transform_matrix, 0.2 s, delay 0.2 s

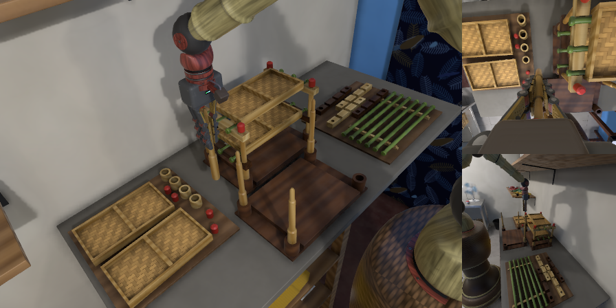R 612 142 258, 1 1 -100, -2 -100 -1, 13. Base. Camera 25 516 811, 60 -44 -67, -66 -74 -10
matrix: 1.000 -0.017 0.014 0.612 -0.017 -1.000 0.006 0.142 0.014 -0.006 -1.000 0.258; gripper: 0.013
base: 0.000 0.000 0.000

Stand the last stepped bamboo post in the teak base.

matrix: 1.000 -0.025 -0.003 0.542 -0.025 -1.000 -0.003 0.078 -0.003 0.003 -1.000 0.300; gripper: 0.000
